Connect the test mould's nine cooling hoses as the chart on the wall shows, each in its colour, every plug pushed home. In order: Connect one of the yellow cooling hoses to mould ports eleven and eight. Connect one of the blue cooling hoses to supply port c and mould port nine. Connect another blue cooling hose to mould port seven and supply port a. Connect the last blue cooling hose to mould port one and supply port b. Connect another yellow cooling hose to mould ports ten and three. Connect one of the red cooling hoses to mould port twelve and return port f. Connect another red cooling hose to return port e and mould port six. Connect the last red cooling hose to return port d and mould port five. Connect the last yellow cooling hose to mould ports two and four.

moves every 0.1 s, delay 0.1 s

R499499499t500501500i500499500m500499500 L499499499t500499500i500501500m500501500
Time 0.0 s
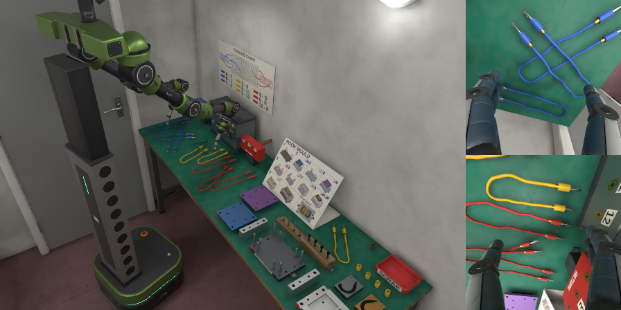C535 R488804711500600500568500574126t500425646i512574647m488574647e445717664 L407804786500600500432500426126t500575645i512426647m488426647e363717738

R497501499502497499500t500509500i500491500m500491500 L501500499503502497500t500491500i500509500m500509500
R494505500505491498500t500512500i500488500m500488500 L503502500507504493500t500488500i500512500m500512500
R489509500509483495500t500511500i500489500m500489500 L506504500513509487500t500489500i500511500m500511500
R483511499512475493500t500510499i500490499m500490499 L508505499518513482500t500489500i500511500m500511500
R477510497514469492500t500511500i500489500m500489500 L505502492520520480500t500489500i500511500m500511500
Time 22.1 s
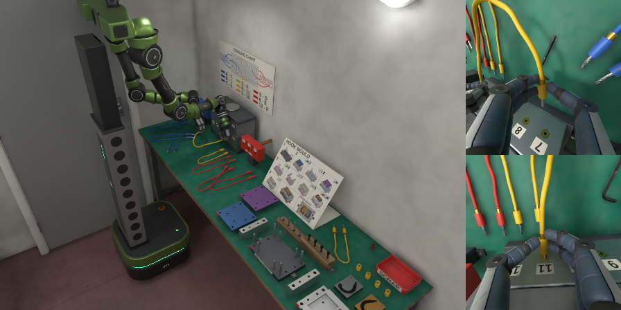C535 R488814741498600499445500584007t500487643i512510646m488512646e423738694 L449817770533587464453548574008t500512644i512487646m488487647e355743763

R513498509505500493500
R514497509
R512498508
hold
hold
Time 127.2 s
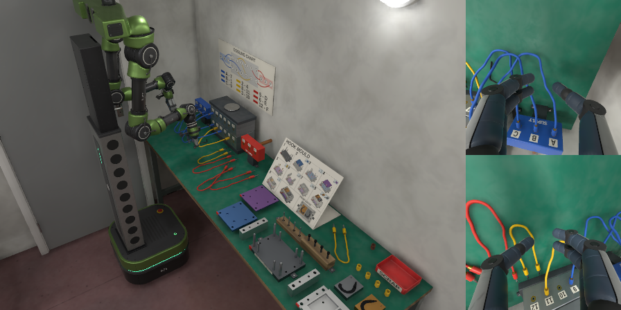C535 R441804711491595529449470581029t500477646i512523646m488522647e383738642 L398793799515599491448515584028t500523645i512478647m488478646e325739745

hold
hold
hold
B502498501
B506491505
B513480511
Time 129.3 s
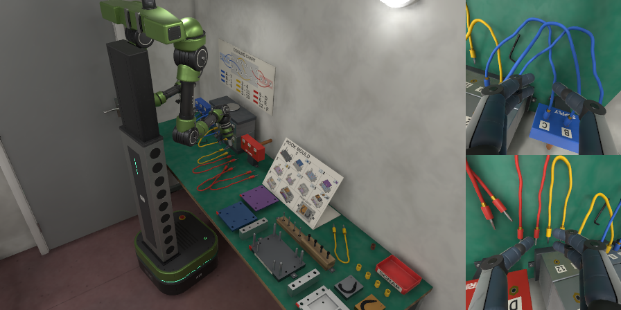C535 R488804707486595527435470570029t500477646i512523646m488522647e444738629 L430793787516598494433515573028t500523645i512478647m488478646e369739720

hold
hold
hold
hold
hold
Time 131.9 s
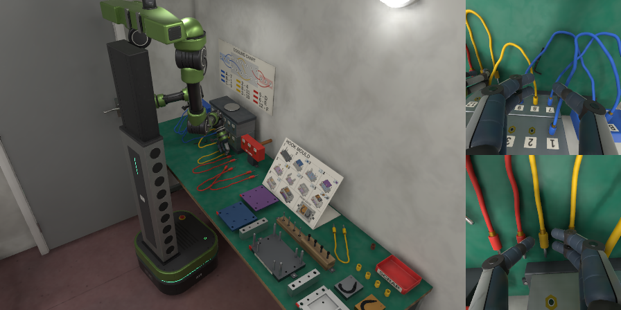C535 R488828724507600504444500583024t500479645i512520646m488520647e457740658 L443791761507600504446500584028t500523645i512478647m488478646e364739728

Rt500511496i500492498m500491497
Rt500498500i500501501m500501500
Rt500496502i500500502m500502501
Ri500500502
Ri500499502m500501501
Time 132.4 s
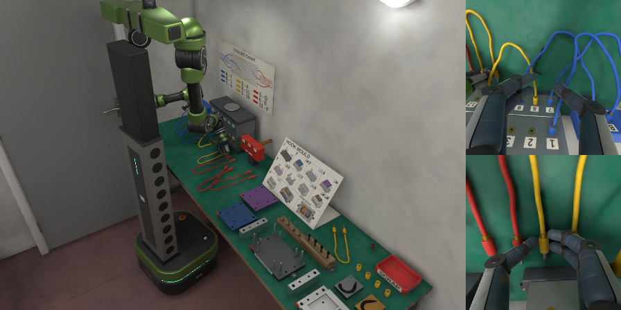C535 R488831724507600505444500583016t500483644i512515645m488517646e457740659 L443791761507600504446500584028t500523645i512478647m488478646e364739728

Rt500497501i500498501 L500499499
Ri500498501
Ri500497501
hold
R500503497i500497501
Ri500497501
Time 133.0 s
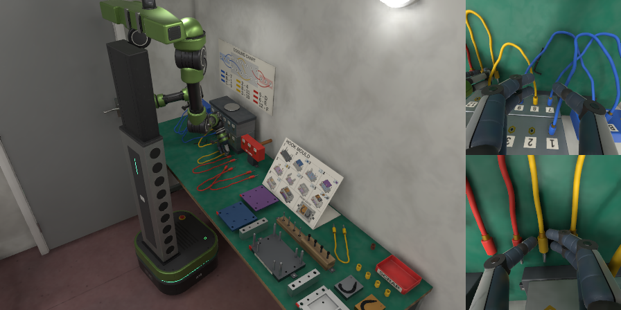C535 R488831725507600505444500583017t500481645i512512646m488518647e457740659 L443791761507600504446500584028t500523645i512478647m488478646e364739728

Ri500497501
Ri500496501
hold
Ri500496500
Ri500496500
Rt500501500i500500501m500499500
Rt500509497i500495498m500492498
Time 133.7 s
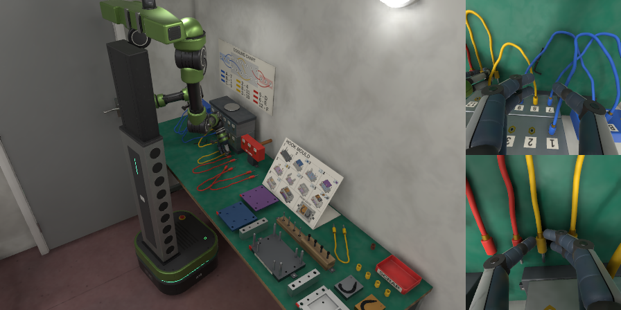C535 R488831725507600505444500583016t500480645i512508646m488518647e457740659 L443791761507600504446500584028t500523645i512478647m488478646e364739728

Rt500517493i500489495m500486495
Rt500521490i500484492m500483493
Rt500519491
hold
hold
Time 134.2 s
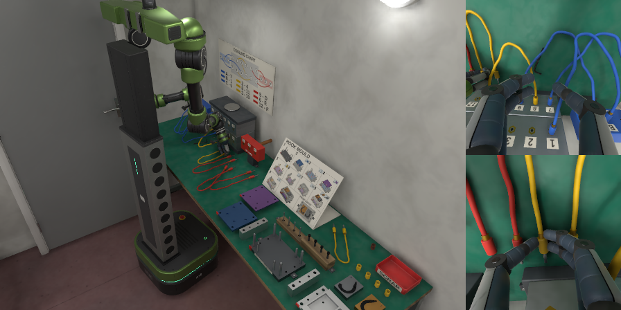C535 R488831724507600505444500583008t500485643i512509645m488512645e457740659 L443791761507600504446500584028t500523645i512478647m488478646e364739728

R496495494
R490486490501500500500
R482473483504500501500
R475461477509500503500 L500500497
R473450472517501506500 L502503490
R474444469525501508500 L506508480500499501500
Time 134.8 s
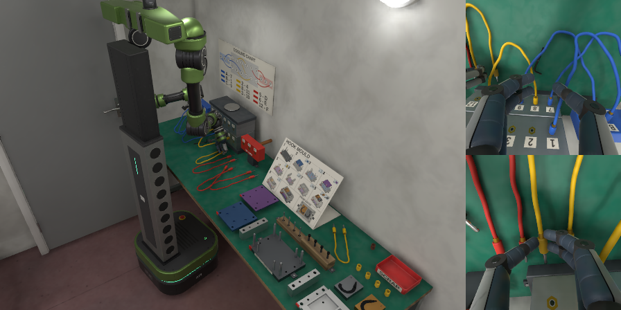C535 R484825721506600508444497583008t500485643i512509646m488512645e455741651 L443791761507600504446500584028t500523645i512478647m488478646e364739728

R470450461531501510500 L513515467
R465462453534501510500 L518520457500498501500
R460477446533501510500 L521524448499499500500
R458487446531501509500 L523526444498499499500
R463493453525501508500 L523527442497500498500
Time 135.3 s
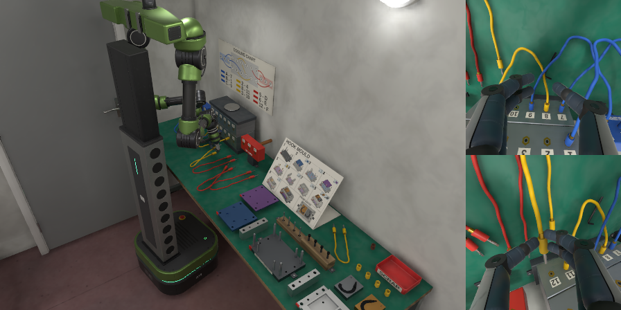C535 R472809707496590542447462576008t500486643i512509646m488512645e448733614 L448796750506600505445500584028t500523645i512478647m488478646e368740731

R471496464519501506500 L523528441496500497500
R482498478512501504500 L523528441496500497500
R490499489 L523529442496499498500
R496499496 L521533449498497501500
R498499499501500501500 L517536458500496504500
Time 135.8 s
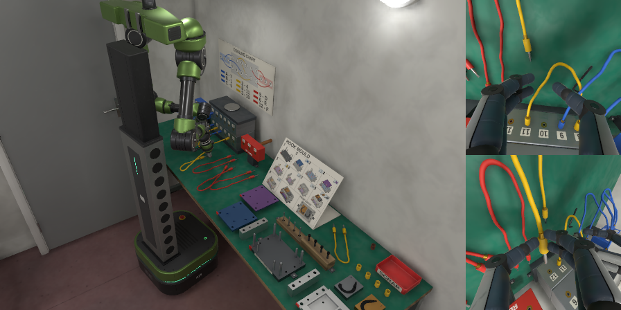C535 R461807694490577563452441565008t500486643i512509646m488512645e447721592 L457807727509600502445503583028t500523645i512478647m488478646e378741731

L509533475501496505500
R499500500 L501526490501496505500
L497516499
hold
hold
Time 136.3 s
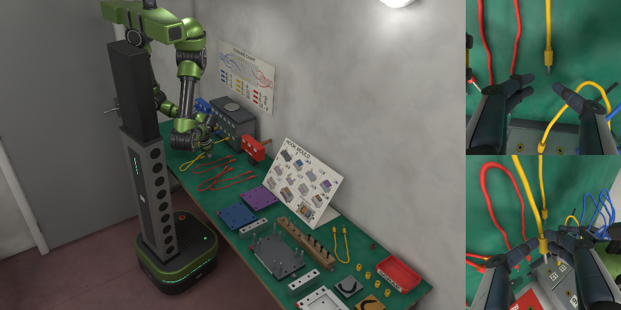C535 R461807694490576564452440564008t500486643i512509646m488512645e446720591 L461818717504600503441500581028t500523645i512478647m488478646e390740728

hold
L499501501
hold
hold
hold
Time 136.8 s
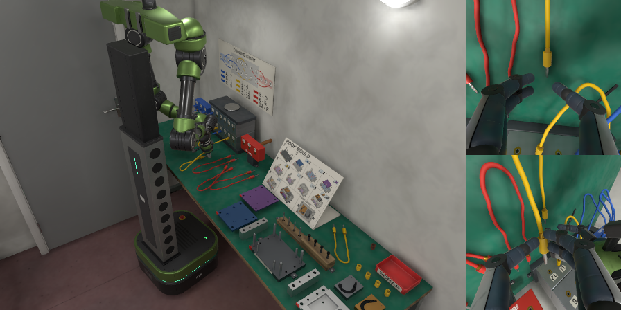C535 R461807694490576564452440564008t500486643i512509646m488512645e446720591 L460819718503600503440500580028t500523645i512478647m488478646e390740728

R499500501
R498500502 L499500501
hold
hold
hold
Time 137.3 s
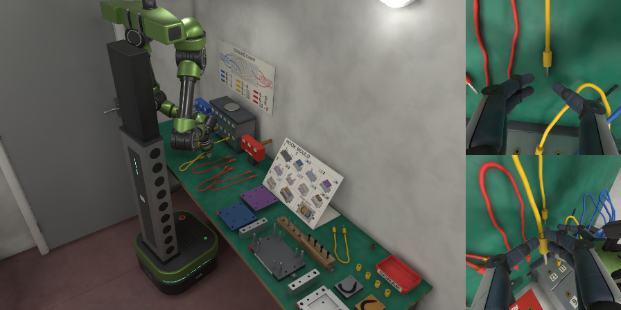C535 R461807694489576564452440564008t500486643i512509646m488512645e447720592 L460819718503600503440500580028t500523645i512478647m488478646e390740728

hold
R499500500504503503500
R499500500508506505500
R499501499511509507500
R499501499511509507500
